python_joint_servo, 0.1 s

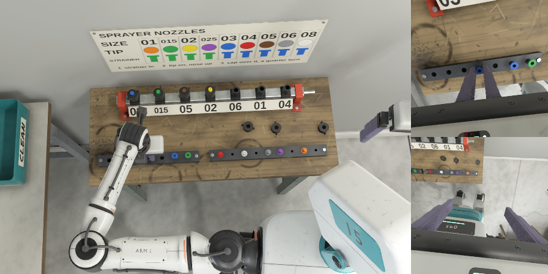R joints 152 22 -95 80 -34 115 -112, 300 -100 494, 0 0 -100, 0 -100 0, 128. L joints 92 98 -100 113 87 -82 22, 318 490 45, 0 0 -100, 11 -99 0, 18. Torso joints 386. Base. Camera 46 279 1399, 25 2 -97, 6 -100 -1
right.servo_j([2.646, 0.390, -1.663, 1.389, -0.592, 2.016, -1.952])
right.gripper.move(0.128)
left.servo_j([1.598, 1.705, -1.749, 1.973, 1.510, -1.437, 0.380])
left.gripper.move(0.018)
torso.move(0.386)
base.move(0.000, 0.000, 0.000)

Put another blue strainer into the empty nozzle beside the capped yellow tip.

right.servo_j([2.646, 0.391, -1.663, 1.390, -0.592, 2.016, -1.952])
left.servo_j([1.610, 1.710, -1.723, 1.979, 1.523, -1.473, 0.379])
left.gripper.move(0.015)
